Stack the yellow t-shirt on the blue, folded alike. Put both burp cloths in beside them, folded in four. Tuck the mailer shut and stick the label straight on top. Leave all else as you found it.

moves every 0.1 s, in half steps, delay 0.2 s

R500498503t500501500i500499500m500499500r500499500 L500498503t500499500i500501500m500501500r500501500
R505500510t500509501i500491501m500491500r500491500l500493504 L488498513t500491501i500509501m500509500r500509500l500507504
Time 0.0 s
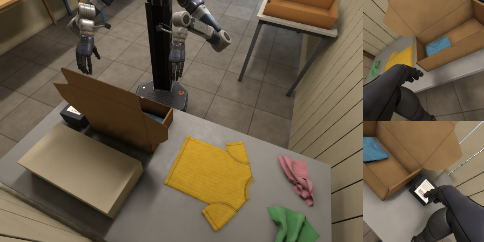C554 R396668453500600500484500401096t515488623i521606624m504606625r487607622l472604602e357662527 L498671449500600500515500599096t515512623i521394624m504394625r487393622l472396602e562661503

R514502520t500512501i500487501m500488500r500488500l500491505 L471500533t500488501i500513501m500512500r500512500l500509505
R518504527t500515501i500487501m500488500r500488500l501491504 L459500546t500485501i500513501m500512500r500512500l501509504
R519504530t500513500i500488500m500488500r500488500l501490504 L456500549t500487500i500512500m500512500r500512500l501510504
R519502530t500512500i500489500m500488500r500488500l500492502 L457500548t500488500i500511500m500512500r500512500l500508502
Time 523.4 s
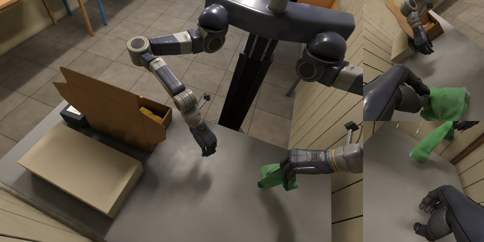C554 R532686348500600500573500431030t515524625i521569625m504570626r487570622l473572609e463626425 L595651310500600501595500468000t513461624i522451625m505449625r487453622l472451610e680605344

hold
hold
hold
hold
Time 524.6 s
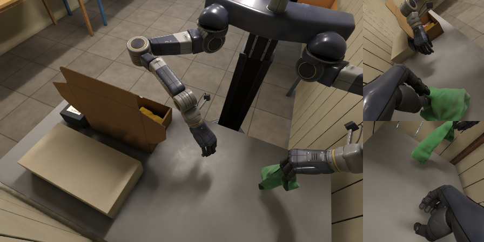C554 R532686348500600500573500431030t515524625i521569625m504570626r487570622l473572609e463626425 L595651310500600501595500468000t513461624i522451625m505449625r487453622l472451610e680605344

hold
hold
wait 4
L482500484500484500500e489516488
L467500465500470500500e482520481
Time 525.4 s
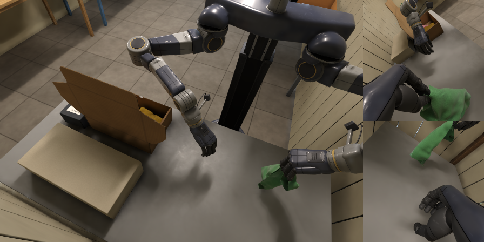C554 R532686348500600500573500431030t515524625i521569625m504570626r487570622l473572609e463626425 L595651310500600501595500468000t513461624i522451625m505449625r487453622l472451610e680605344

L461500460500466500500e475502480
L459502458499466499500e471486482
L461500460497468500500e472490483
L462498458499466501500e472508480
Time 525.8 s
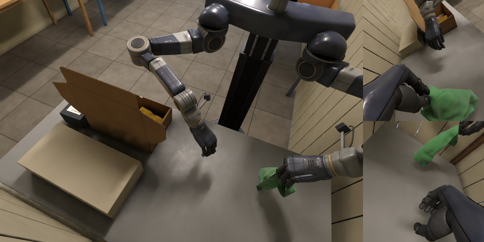C554 R532686348500600500573500431030t515524625i521569625m504570626r487570622l473572609e463626425 L588652302500600501599500488000t513461624i522451625m505449625r487453622l472451610e675606340

L464500459499466501500e468504479
L462502458497466500500e469494483
L462502458497466500500e462484482
L464502465499470501500
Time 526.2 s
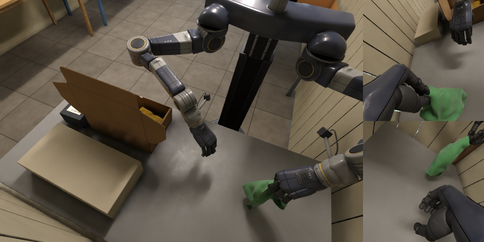C554 R532686348500600500573500431030t515524625i521569625m504570626r487570622l473572609e463626425 L578652291500600500598500517000t513461624i522451625m505449625r487453622l472451610e668606336

L479516484500482500500
L499532504
L508540512497498500500
L508540515
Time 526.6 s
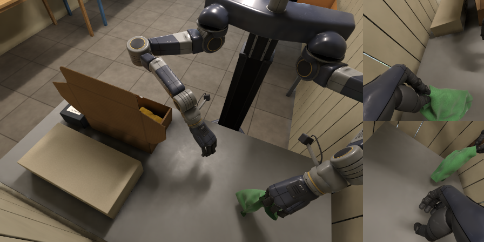C554 R532686348500600500573500431030t515524625i521569625m504570626r487570622l473572609e463626425 L573656287500600500595500531000t513460624i522451625m505449625r487453622l472451610e664605334

L506540514e507514501
L506538514e507516501
L510536522500500503500e516516506
L514534532499500504500
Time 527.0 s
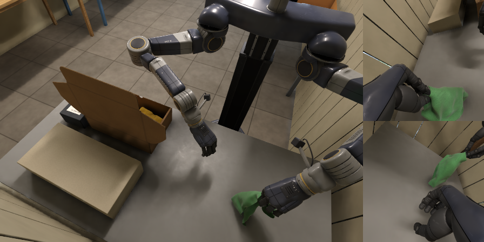C554 R532686348500600500573500431030t515524625i521569625m504570626r487570622l473572609e463626425 L575664289500600499595500532000t513460624i522451625m505449625r487453622l472451610e667608335

L517532534497500506500
L516532536497500506500
L516532536499500504500
L515532535499500504500
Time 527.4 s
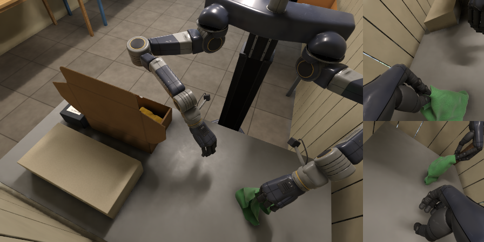C554 R532686348500600500573500431030t515524625i521569625m504570626r487570622l473572609e463626425 L577672295497600498595504532000t513460624i522451625m505449625r487453622l472451610e674612338

L515532535497500506500e525518517
L516532536497500506500e522514517
L518530537499500507500e525514520
L519528541499500507500
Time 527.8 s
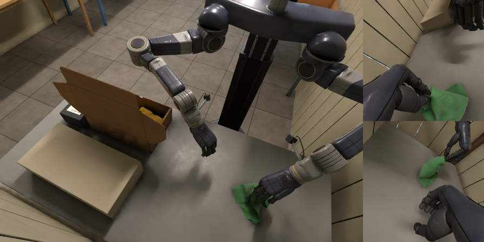C554 R532686348500600500573500431030t515524625i521569625m504570626r487570622l473572609e463626425 L581681303492600496594508532000t513460624i522451625m505450625r487453622l472451610e680615342

L519526544497500506500
L519528544499500507500
L519528541498500509500
L518528543496500507500e529520531
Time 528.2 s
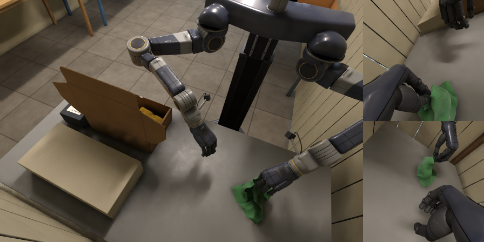C554 R532686348500600500573500431030t515524625i521569625m504570626r487570622l473572609e463626425 L585687312487599495594514532000t513461624i522451625m505450625r487453622l472451610e687619348

L519526544497500506500e524514530
L519526544499500507500e524518533
L519526541498500509500e525520535
L518524540497500506500e522524536
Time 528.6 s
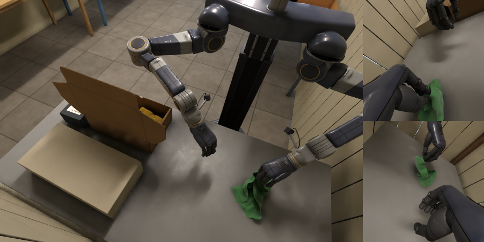C554 R532686348500600500573500431030t515524625i521569625m504570626r487570622l473572609e463626425 L588692320482598493593519532000t513461624i522451625m505450625r487453622l472451610e693623356

L518520540497502506500e517520534
L516520542499502507500e519516536
L518522540497500506500e519512536
L518522540497500506500e516512536
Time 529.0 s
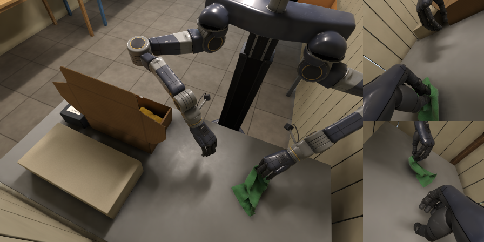C554 R532686348500600500573500431030t515524625i521569625m504570626r487570622l473572609e463626425 L593698330476597492592526530000t513461624i522451625m505450625r487453622l472451610e698628365

L518522540497500506500e518522546
L516520539497500506500e516532554
L510512525e509522535
hold
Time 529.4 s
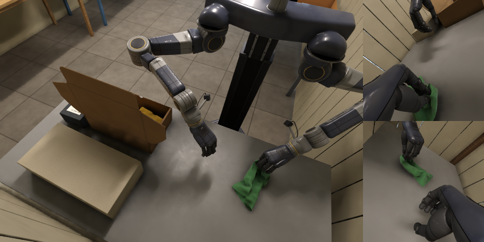C554 R532686348500600500573500431030t515524625i521569625m504570626r487570622l473572609e463626425 L596703339471595489590531530000t513461624i522451625m505450625r487453622l472451610e702632375

hold
hold
hold
hold
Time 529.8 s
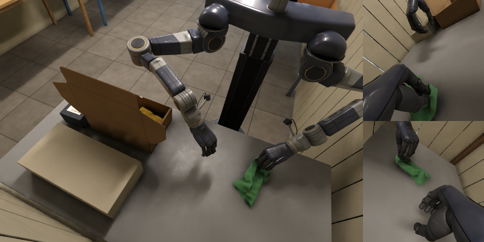C554 R532686348500600500573500431030t515524625i521569625m504570626r487570622l473572609e464626425 L597704339471595489590531530000t513461624i522451625m505450625r487453622l472451610e702633377

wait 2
Rt500496500i500504500m500504500r500504500l500504500 Lt506469484i497518491m499507496r500497500l500497500
L501498501501500501500t504488494i499499499m499494499r500492500l498489501
Lt502512500i500483501m499485501r499475502l499477501
R501498501500502500500 Lt502522501i500479501m500482501r499476500l500477500
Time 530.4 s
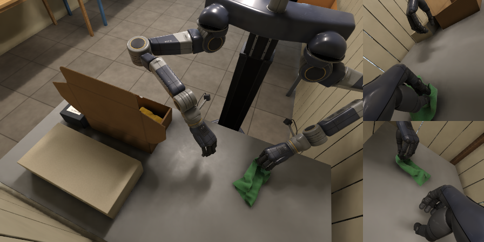C554 R532686348500600500573500431034t515523625i521572625m504572626r487572622l473574609e464626425 L597704339471595490590531530000t513460624i522450625m504449625r487451622l472450610e702633377

Lt502524501i499481499m500485500r501483499l502486499
L503498503t500512500i499489499m500489500l502493498
Lt500503500m500494500l501497499
Lm500498500
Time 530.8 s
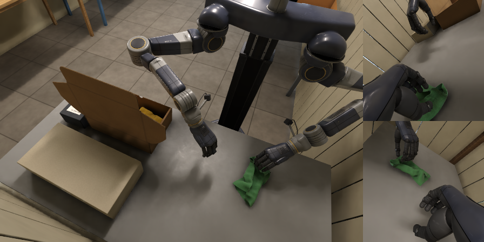C554 R532686348500600500572500431038t515521625i521573625m504574626r487574622l473575609e464626424 L597704339471595490590531530038t515481624i521427625m504428625r488426622l472425610e702633377

hold
R500498503500502500500
hold
L503498503
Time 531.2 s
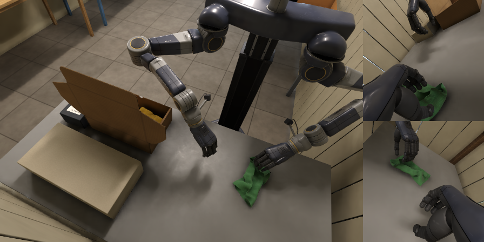C554 R532686348500600500572500430038t515521625i521573625m504574626r487574622l473575609e464626424 L597704339471595490590531530040t515481624i521426625m504426625r488425622l473423609e702633377

R501500501
R503500500500502500500 L501494501
R505498497499510499500 L504478496504496496500e501482493
R510498495499518499500 L509460490505492491500e504460487
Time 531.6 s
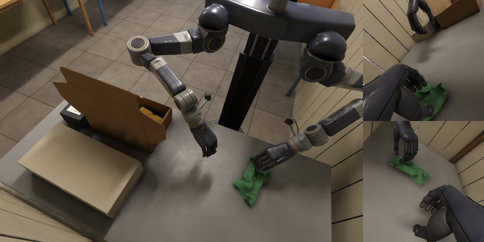C554 R533686348500600500571500430038t515521625i521573625m504574626r487574622l473575609e464626424 L597703340471595490590531530040t515481624i521426625m504426625r488425622l473423609e703633378

R511500494499520501500 L512452487504490490500
R511500494499522501500 L511450485502490489500
R511498494500522500500 L511450485504490487500
R514498494500522500500 L511454485505492488500
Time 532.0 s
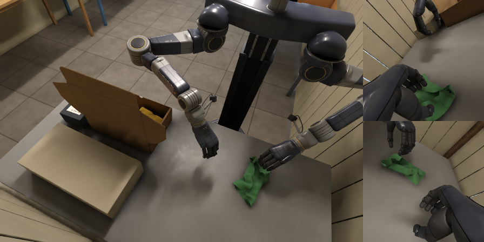C554 R535686346500600500558500418038t515521625i521573625m504574626r487574622l473575609e464624422 L600692336480598492590522538040t515481624i521426625m504426625r488425622l473423609e703626377

R519502488500526500500 L511468472504490493500
R526504483500532500500e516512458 L513482461504488496500
R529504480500536500500e520512451 L516488455504488496500
R530504479500538500500 L517488454503488494500
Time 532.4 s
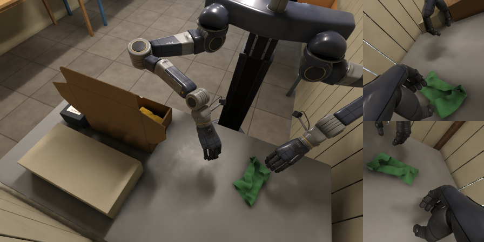C554 R539686343500600500542500409038t515521625i521573625m504574626r487574622l473575609e466625415 L603686330486599494588516545040t515481624i521426625m504426625r488425622l473423609e703620374

R530504479500538500500 L516488455503488494500
R530502479500536500500 L515488457503486494500
R529502480499536499500 L515488457503486494500
R529504480499536499500 L516488455503488494500
